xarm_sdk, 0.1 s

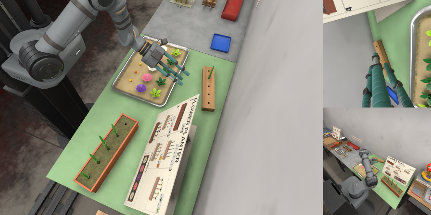R 616 210 133, 87 -2 -49, -44 -50 -75, 45. Base. Camera 715 -353 871, -15 45 -88, 93 37 3
arm.set_servo_cartesian([615.7, 210.2, 133.3, -123.3, -26.3, -75.3])
arm.set_gripper_position(296)
base.move(0.0, 0.0, 0.0)

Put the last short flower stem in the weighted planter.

arm.set_servo_cartesian([638.3, 250.3, 129.1, -123.3, -25.6, -65.4])
base.move(0.0, -0.2, 0.0)
